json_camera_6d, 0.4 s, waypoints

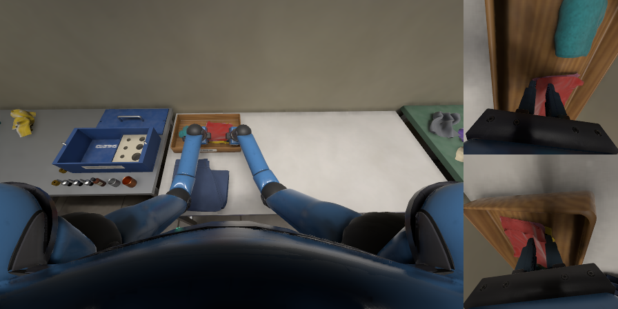R -16 -98 940, -31 2 95, 1 100 -2, 22. L -154 -99 943, 7 3 100, -4 -100 3, 22. Base. Head 0 60. Camera 821, 0 -50 -87
{"right": {"position": [-0.016, -0.098, 0.940], "rotation": [0.951, 0.002, 0.309, 0.006, 1.000, -0.024], "gripper": 0.022}, "left": {"position": [-0.154, -0.099, 0.943], "rotation": [-0.997, 0.042, 0.069, -0.040, -0.999, 0.034], "gripper": 0.022}, "base": [0.000, 0.000, 0.000], "head": [-0.002, 1.049]}

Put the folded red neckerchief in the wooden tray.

{"right": {"position": [-0.016, -0.094, 0.927], "rotation": [0.951, 0.002, 0.310, 0.006, 1.000, -0.024], "gripper": 0.022}, "left": {"position": [-0.154, -0.093, 0.931], "rotation": [-0.997, 0.043, 0.068, -0.040, -0.999, 0.035], "gripper": 0.022}, "base": [-0.001, 0.000, -0.001], "head": [-0.003, 1.048]}
